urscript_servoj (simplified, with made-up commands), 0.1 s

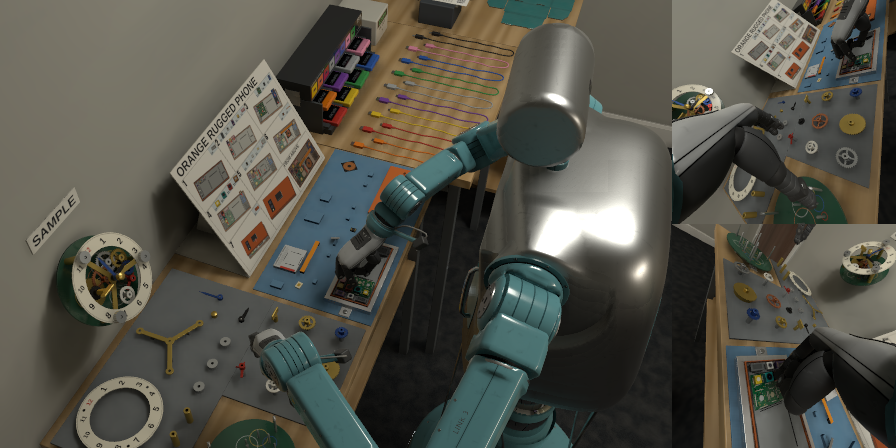R joints 39 28 -64 119 25 -72 29, 389 -20 39, 0 0 -100, 72 69 0, 0, tips 21 44 81, 17 51 125, 6 44 75. L joints 22 73 -20 123 76 -59 -3, 422 302 150, 0 0 -100, -77 64 0, 96, tips 15 12 123, 21 -106 124, 4 -106 125. Torso joints 317. Base. Camera 88 891 1253, 24 -64 -73, -94 -34 -1
right: servoj([0.6872, 0.4872, -1.1192, 2.0768, 0.4338, -1.2616, 0.5128])
right: rq_move(255)
right: set_thumb([0.021, 0.044, 0.081])
right: set_index([0.017, 0.051, 0.125])
right: set_middle([0.006, 0.044, 0.075])
left: servoj([0.3870, 1.2744, -0.3429, 2.1437, 1.3302, -1.0316, -0.0535])
left: rq_move(0)
left: set_thumb([0.015, 0.012, 0.123])
left: set_index([0.021, -0.106, 0.124])
left: set_middle([0.004, -0.106, 0.125])
set_torso([0.317])
set_base([0.000, 0.000, 0.0000])

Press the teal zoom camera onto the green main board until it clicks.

right: servoj([0.6777, 0.4889, -1.1237, 2.0837, 0.4230, -1.2622, 0.5173])
right: set_index([0.018, 0.047, 0.124])
left: servoj([0.3868, 1.2733, -0.3439, 2.1425, 1.3293, -1.0315, -0.0543])
